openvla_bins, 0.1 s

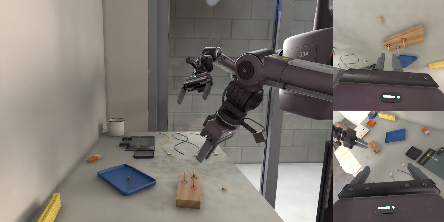R 103 -51 939, -33 76 -56, -77 13 63, 110. L 104 125 649, -40 80 46, -64 12 -76, 22. Camera 330, 1 -99 -17

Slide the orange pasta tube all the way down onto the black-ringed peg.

128 128 128 128 128 128 255 134 122 122 132 127 133 143
